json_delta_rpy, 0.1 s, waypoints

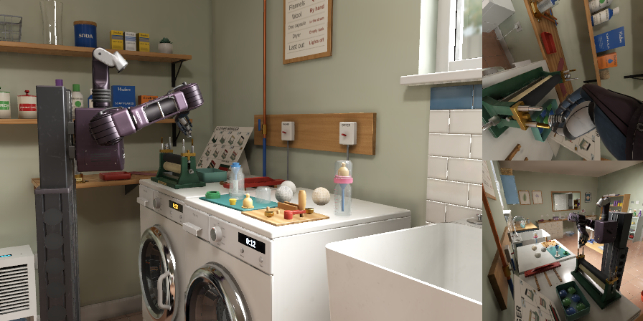R 401 279 1100, 47 20 -86, -39 92 0, 14, tips 12 25 105, 18 50 106, 3 53 106, -11 44 102, -24 46 91. Base. Camera 108 -1699 1157, 26 96 -9, 96 -26 0

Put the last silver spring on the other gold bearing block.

{"arm": {"position": {"x": -1.3, "y": -0.7, "z": -3.3}, "rotation": {"roll": 0.2, "pitch": 0.2, "yaw": -0.6}, "grip": 0.01, "thumb": {"thumb_x": 0.0, "thumb_y": 4.0, "thumb_z": -1.0}, "index": {"index_x": -0.2, "index_y": -2.5, "index_z": -0.9}, "middle": {"middle_x": 1.0, "middle_y": -3.0, "middle_z": -1.0}, "ring": {"ring_x": 0.0, "ring_y": 0.8, "ring_z": 0.0}, "little": {"little_x": 0.1, "little_y": 0.0, "little_z": 0.0}}, "base": {"forward": -0.1, "left": -0.1, "turn_left": 0.0}}
